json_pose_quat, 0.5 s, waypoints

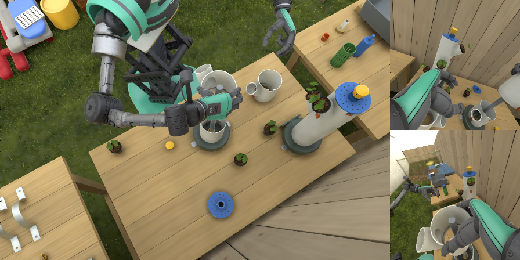R 461 -275 449, -30 67 -69, 91 41 1, 96, tips 14 -12 123, 21 108 123, 3 103 126, -13 99 122, -28 98 106. L 542 24 354, -18 -86 -49, -98 21 0, 46, tips 15 -16 124, 23 -77 125, 6 -77 125, -10 -40 66, -22 -39 60. Base. Camera 571 -629 1138, -16 29 -95, 88 48 0
{"right": {"position": [0.461, -0.275, 0.449], "rotation": [0.331, -0.495, -0.773, -0.218], "gripper": 0.096, "thumb": [0.014, -0.012, 0.123], "index": [0.021, 0.108, 0.123], "middle": [0.003, 0.103, 0.126], "ring": [-0.013, 0.099, 0.122], "little": [-0.028, 0.098, 0.106]}, "left": {"position": [0.542, 0.024, 0.354], "rotation": [0.392, 0.542, -0.670, 0.321], "gripper": 0.046, "thumb": [0.015, -0.016, 0.124], "index": [0.023, -0.077, 0.125], "middle": [0.006, -0.077, 0.125], "ring": [-0.010, -0.040, 0.066], "little": [-0.022, -0.039, 0.060]}, "base": [0.000, 0.000, 0.000]}

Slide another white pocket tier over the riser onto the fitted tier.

{"right": {"position": [0.461, -0.275, 0.336], "rotation": [0.332, -0.496, -0.773, -0.217], "gripper": 0.086, "thumb": [0.017, 0.020, 0.127], "index": [0.021, 0.095, 0.126], "middle": [0.003, 0.086, 0.126], "ring": [-0.013, 0.097, 0.122], "little": [-0.028, 0.099, 0.105]}, "left": {"position": [0.542, 0.024, 0.353], "thumb": [0.015, -0.017, 0.124], "index": [0.023, -0.078, 0.125], "middle": [0.006, -0.078, 0.125], "ring": [-0.010, -0.041, 0.066], "little": [-0.021, -0.039, 0.060]}}
